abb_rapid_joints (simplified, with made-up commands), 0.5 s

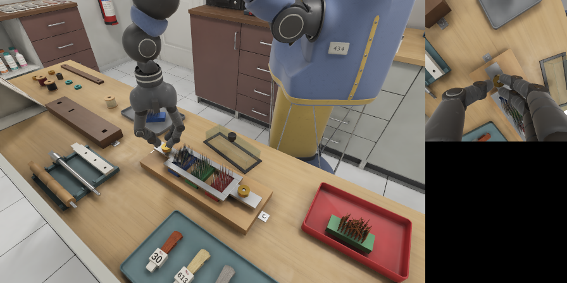R joints -7 130 -10 115 -57 28 13, 547 -647 88, -1 0 -100, -33 94 1, 10, tips 0 -16 177, 15 16 178, -15 16 178. Torso joints 496. Base. Camera 1036 -486 512, -75 -3 -66, -3 100 -1
MoveAbsJ [-6.5,129.7,-10.0,114.7,-56.7,28.5,12.6], v10, fine, tool0;
g_MoveTo 9.5;
Set_thumb [0.0,-16.5,176.6];
Set_index [15.2,15.6,178.0];
Set_middle [-15.2,15.6,178.1];
Set_torso [496.3];
Set_base [0.0,0.0,0.0];

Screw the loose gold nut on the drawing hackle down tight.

MoveAbsJ [-8.3,135.1,-13.6,115.5,-48.3,29.7,-41.4], v50, fine, tool0;
g_MoveTo 9.3;
Set_thumb [0.0,-16.6,176.6];
Set_index [15.2,15.9,178.7];
Set_middle [-15.2,15.4,177.9];
